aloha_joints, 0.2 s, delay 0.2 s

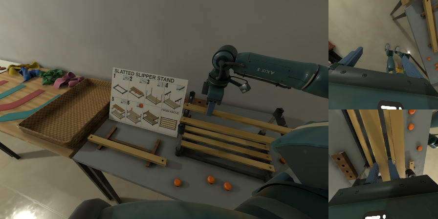R joints 77 77 -76 112 -92 92 -11, 396 -375 1034, 0 0 -100, -71 70 0, 27. L joints 117 68 -102 112 -76 98 -136, 399 318 1144, 0 0 -100, 0 -100 0, 110. Torso joints 473. Base. Camera 105 -36 1407, 67 -32 -67, -43 -90 0
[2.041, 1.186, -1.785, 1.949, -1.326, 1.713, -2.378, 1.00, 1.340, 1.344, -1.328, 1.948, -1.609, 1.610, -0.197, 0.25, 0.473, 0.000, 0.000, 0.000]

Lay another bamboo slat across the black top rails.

[2.041, 1.186, -1.785, 1.950, -1.326, 1.714, -2.378, 1.00, 1.293, 1.356, -1.349, 1.960, -1.647, 1.535, -0.187, 0.15, 0.473, 0.000, 0.000, 0.000]
